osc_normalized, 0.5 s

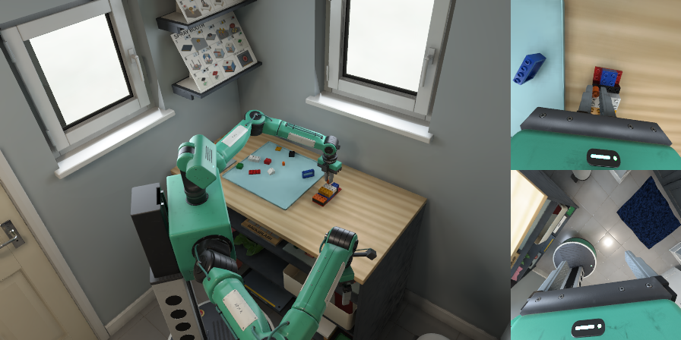R 447 -366 271, 0 0 -100, 0 -100 0, 110. L 683 369 61, 0 0 -100, 58 -82 0, 14. Base. Camera 123 -1094 1374, 11 78 -62, 98 -20 -8

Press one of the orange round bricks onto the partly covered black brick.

[0.000, 0.000, 0.000, 0.000, 0.000, 0.000, -1.00, -0.002, -0.003, -0.054, 0.000, 0.000, 0.000, 1.00, 0.000, 0.000, 0.000]
